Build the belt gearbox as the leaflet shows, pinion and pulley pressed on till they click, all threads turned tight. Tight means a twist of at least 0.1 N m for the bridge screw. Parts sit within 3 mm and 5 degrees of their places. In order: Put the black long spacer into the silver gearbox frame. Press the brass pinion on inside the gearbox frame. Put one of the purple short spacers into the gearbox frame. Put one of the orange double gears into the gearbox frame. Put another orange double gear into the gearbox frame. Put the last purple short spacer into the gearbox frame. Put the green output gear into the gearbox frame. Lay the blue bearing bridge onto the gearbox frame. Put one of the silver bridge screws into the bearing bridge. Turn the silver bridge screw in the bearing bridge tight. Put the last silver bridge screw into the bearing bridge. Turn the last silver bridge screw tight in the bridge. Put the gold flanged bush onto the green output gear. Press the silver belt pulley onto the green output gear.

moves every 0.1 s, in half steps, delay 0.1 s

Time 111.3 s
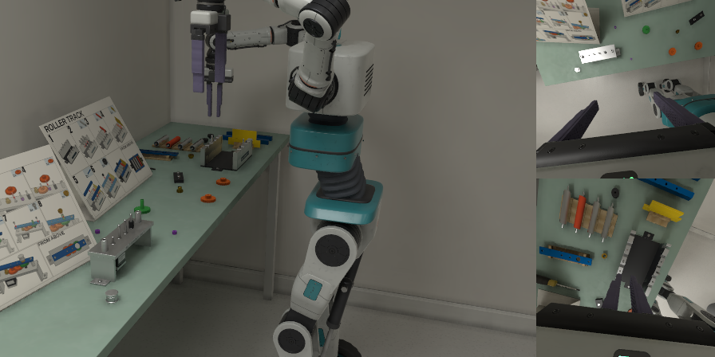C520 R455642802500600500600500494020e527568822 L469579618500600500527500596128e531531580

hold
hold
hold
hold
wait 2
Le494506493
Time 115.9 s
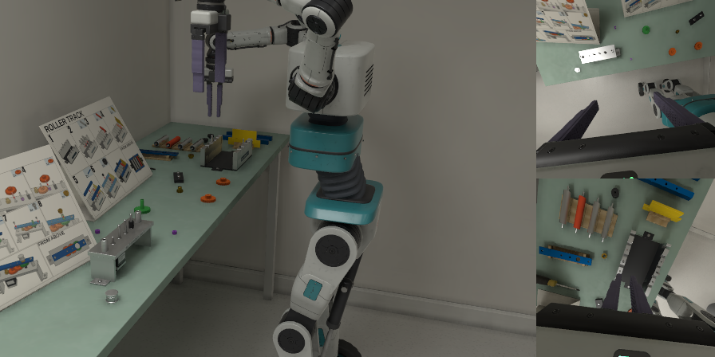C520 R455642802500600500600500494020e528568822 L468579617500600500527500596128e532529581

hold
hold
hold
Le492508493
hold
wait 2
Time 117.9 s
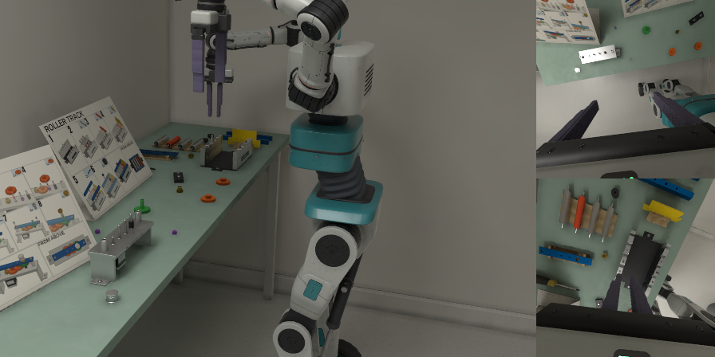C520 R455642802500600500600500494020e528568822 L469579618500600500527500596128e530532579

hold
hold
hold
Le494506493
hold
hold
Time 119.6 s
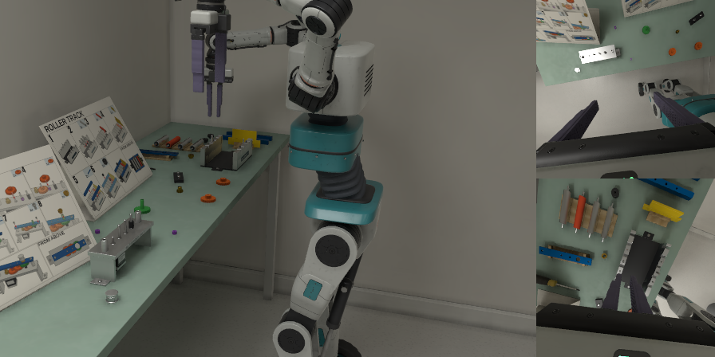C520 R455642802500600500600500494020e528568822 L468579617500600500527500596128e532530581

Le494506493
hold
hold
hold
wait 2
Le495506496
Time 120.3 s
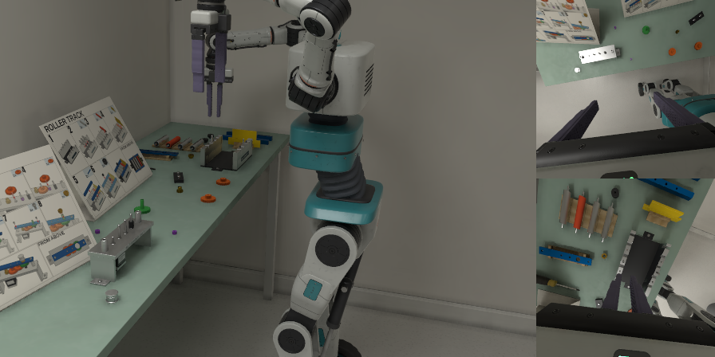C520 R455642802500600500600500494020e527568822 L469579618500600500527500596128e531530580

hold
hold
hold
hold
Le494506493
hold
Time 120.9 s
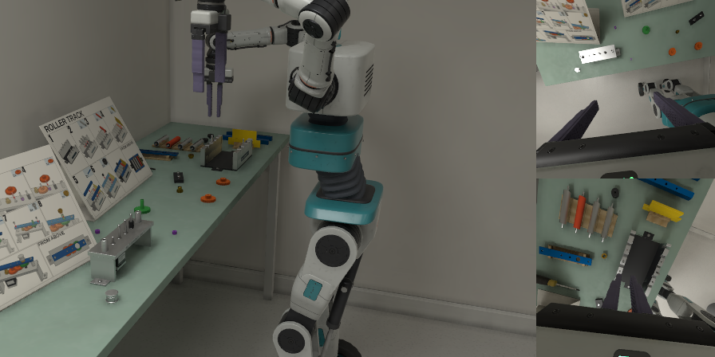C520 R455642802500600500600500494020e528568822 L469579618500600500527500596128e530531580

hold
Le495506496
hold
hold
hold
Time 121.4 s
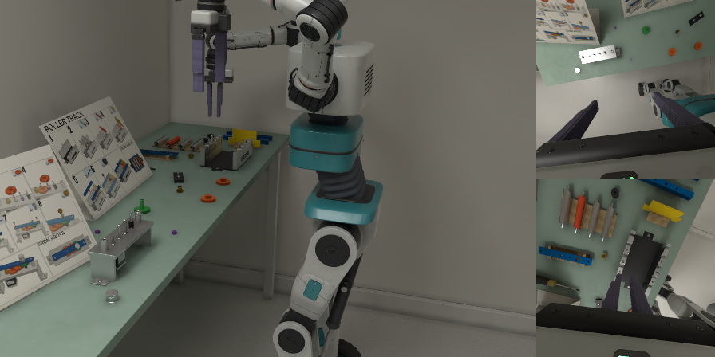C520 R455643802500600500600500494020e528568822 L468579618500600500527500596128e529533578

hold
hold
Le493506495
hold
hold
hold
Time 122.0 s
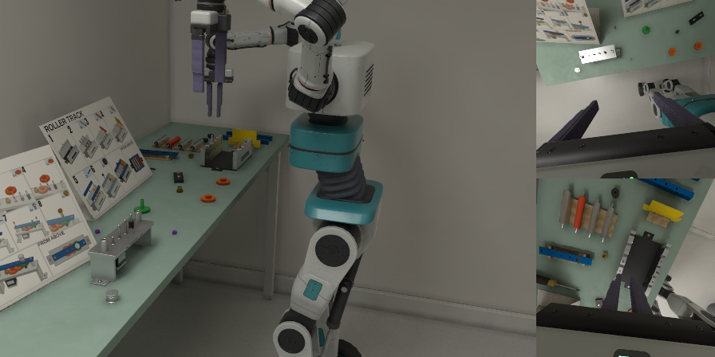C520 R455642802500600500600500494020e528568822 L469579618500600500527500596128e528534578

hold
hold
Le495506496
hold
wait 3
Le505494504
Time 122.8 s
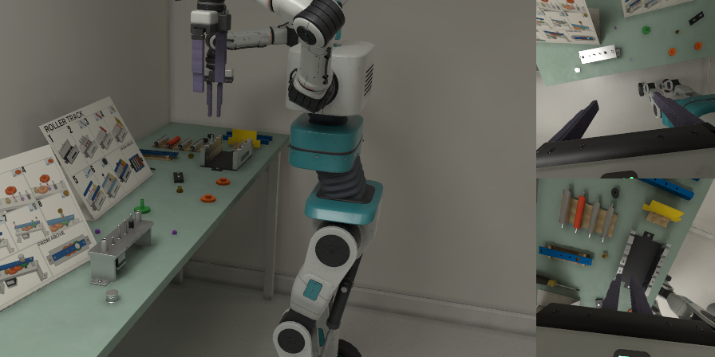C520 R455642802500600500600500494020e528568822 L468579618500600500527500596128e528534577

Le516480515
Le525470525
Le522476521
hold
hold
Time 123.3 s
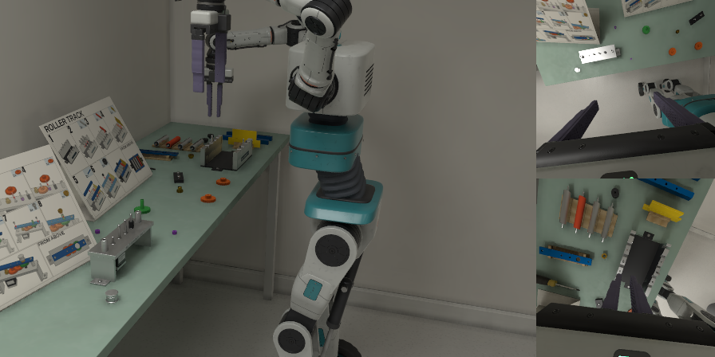C520 R455642802500600500600500494020e527568822 L469579618500600500527500596128e532529581

hold
hold
Le495506496
hold
hold
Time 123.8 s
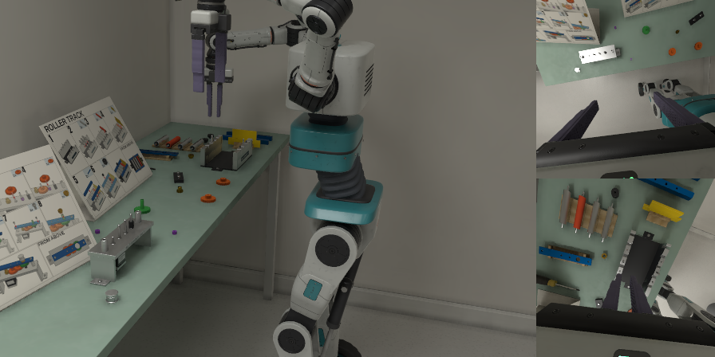C520 R455643802500600500600500494020e527568822 L469579618500600500527500596128e532530581

hold
hold
Le494506493
hold
Le494508493
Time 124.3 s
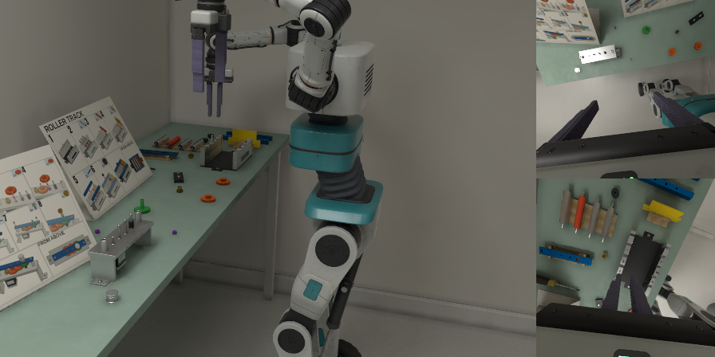C520 R455642802500600500600500494020e528568822 L468578618500600500527500596128e531531580

hold
hold
hold
hold
Le493506495
hold
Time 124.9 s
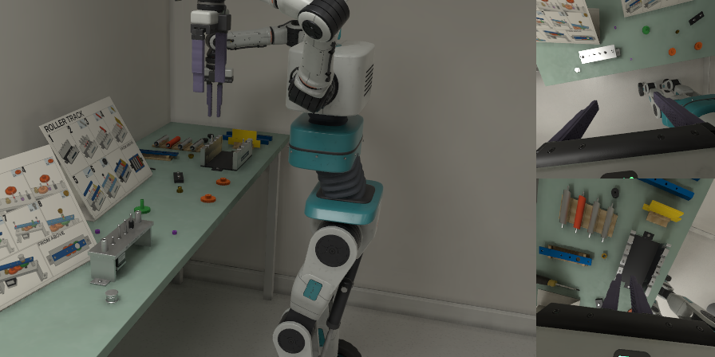C520 R455642802500600500600500494020e528568822 L469579618500600500527500596128e530532580

hold
hold
hold
Le496506494
hold
hold
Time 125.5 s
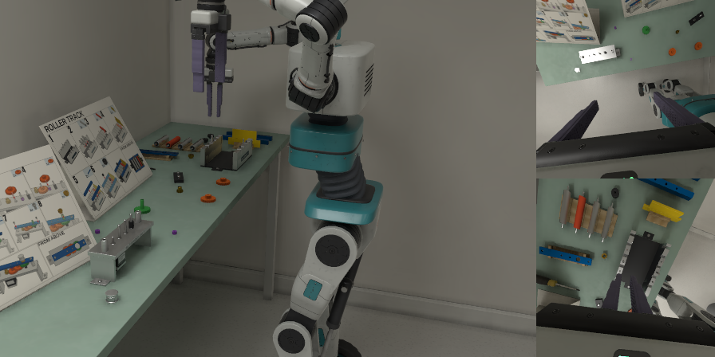C520 R455642802500600500600500494020e528568822 L469579618500600500527500596128e529533578

hold
hold
Le495506496
hold
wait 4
Le513484511
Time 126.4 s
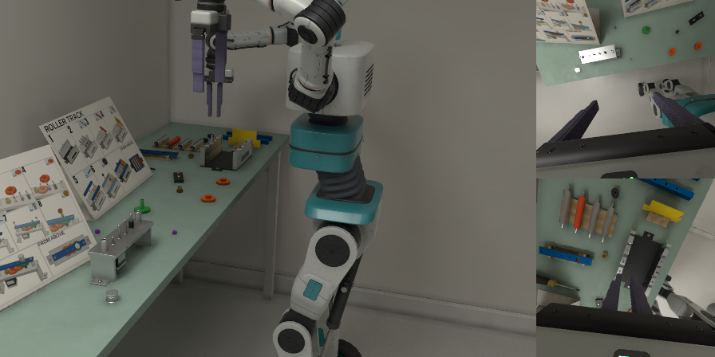C520 R455642802500600500600500494020e528568822 L469579618500600500527500596128e528534578

Le523472524
Le522476521
hold
hold
hold
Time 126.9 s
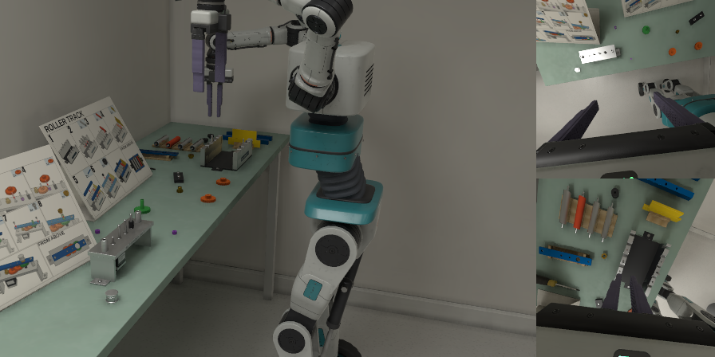C520 R455642802500600500600500494020e528568822 L469578618500600500527500596128e532529581

hold
hold
Le494508493
hold
hold
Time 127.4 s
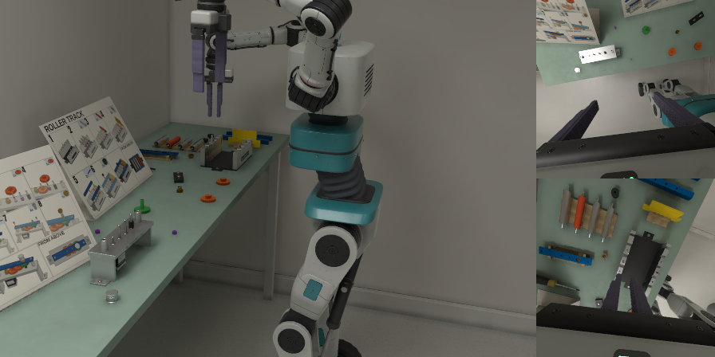C520 R455643802500600500600500494020e527568822 L468579618500600500527500596128e531530581

hold
hold
hold
Le492508493
hold
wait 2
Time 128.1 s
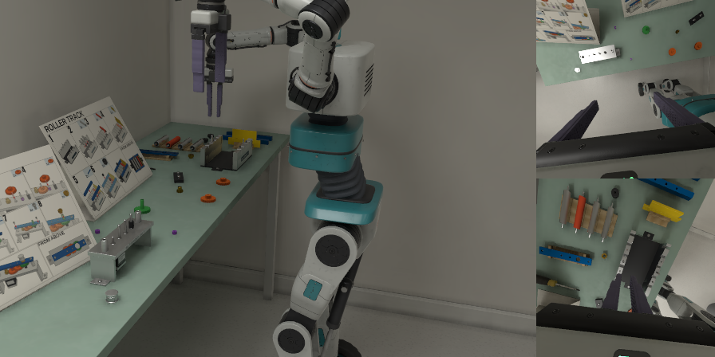C520 R455642802500600500600500494020e528568822 L469579618500600500527500596128e530531580

hold
hold
Le492508493
hold
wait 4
Le493508495
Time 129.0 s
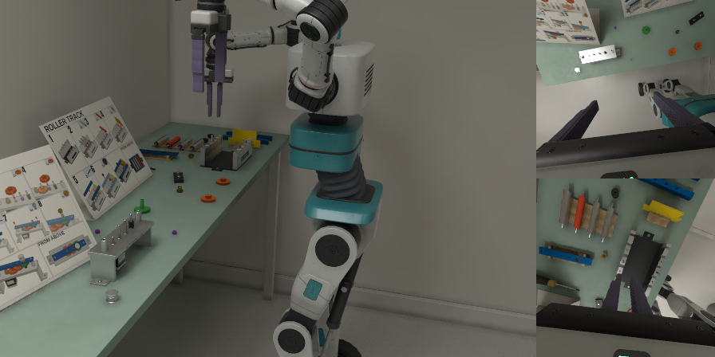C520 R455642802500600500600500494020e527568822 L468579618500600500527500596128e529532579

hold
hold
hold
hold
hold
Le495504496
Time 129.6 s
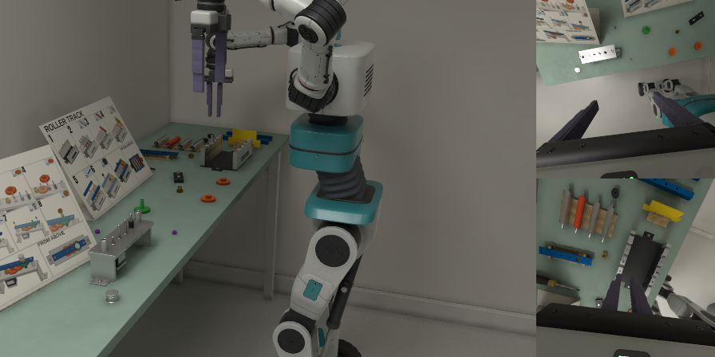C520 R455642802500600500600500494020e528568822 L469579618500600500527500596128e528533578

hold
hold
hold
hold
Le513484511
Le525470525
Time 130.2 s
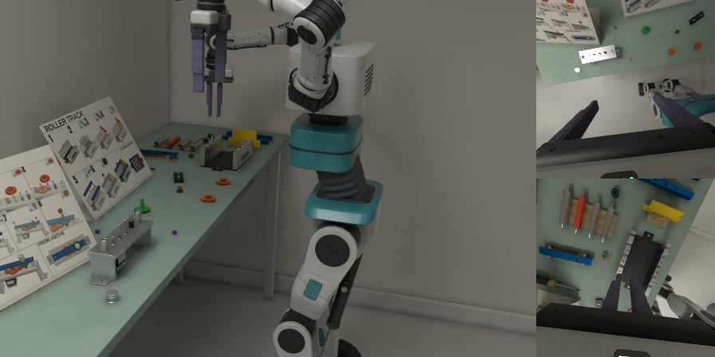C520 R455642802500600500600500494020e527568822 L468579618500600500527500596128e528534577

Le523474524
hold
hold
hold
hold
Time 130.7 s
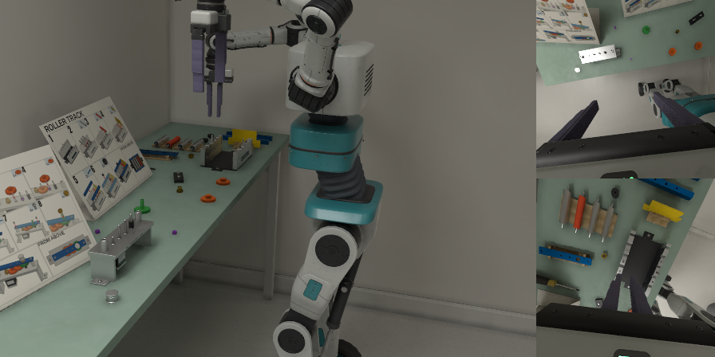C520 R455642802500600500600500494020e527568822 L468579617500600500527500596128e532529581

hold
Le494508493
hold
hold
hold
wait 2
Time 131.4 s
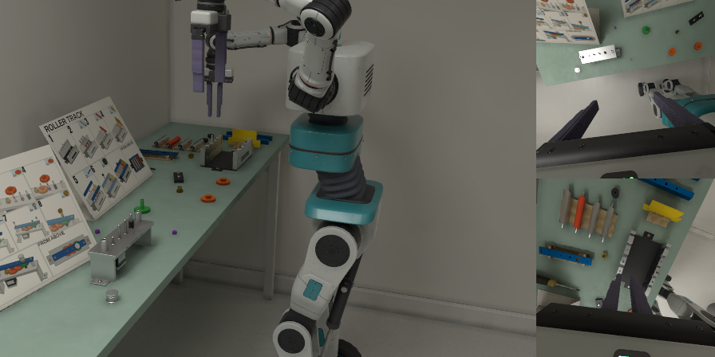C520 R455642802500600500600500494020e527568822 L468579618500600500527500596128e531530581

Le494506493
hold
hold
hold
hold
Le493506495
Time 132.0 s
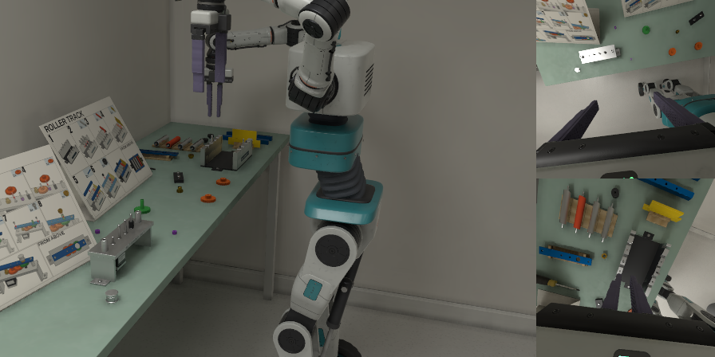C520 R455642802500600500600500494020e527568822 L469579618500600500527500596128e530531580

hold
Le494508493
hold
hold
hold
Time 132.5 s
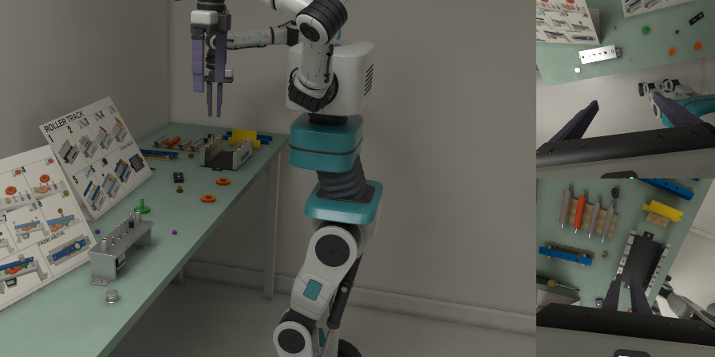C520 R455642802500600500600500494020e527568822 L468579618500600500527500596128e529533578

hold
Le495506496
hold
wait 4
Le493506495
hold
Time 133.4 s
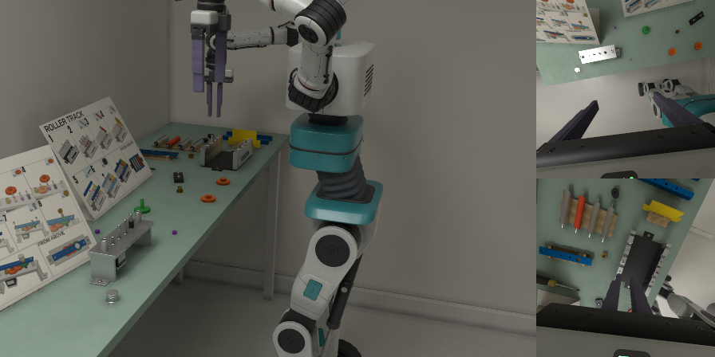C520 R455642802500600500600500494020e528568822 L469579618500600500527500596128e528533578

hold
hold
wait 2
Le513484511
Le525470525
Le525472525
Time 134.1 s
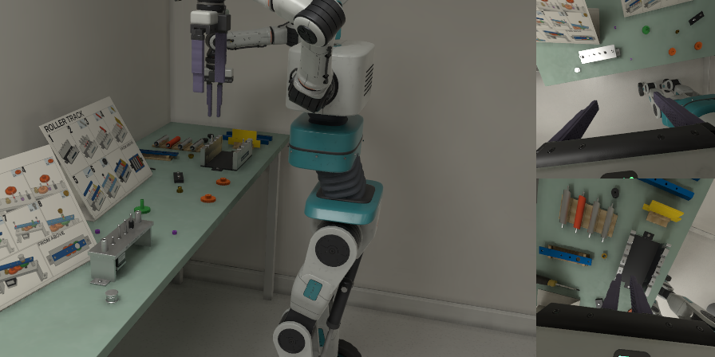C520 R455642802500600500600500494020e527568822 L468579617500600500527500596128e529533578

hold
hold
hold
hold
hold
